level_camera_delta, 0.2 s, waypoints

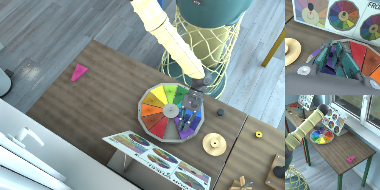R 144 1106 437, -33 61 -72, -88 8 46, 13. Camera 1977, -3 88 48, 100 4 0

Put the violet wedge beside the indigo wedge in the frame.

R498506502500500500488
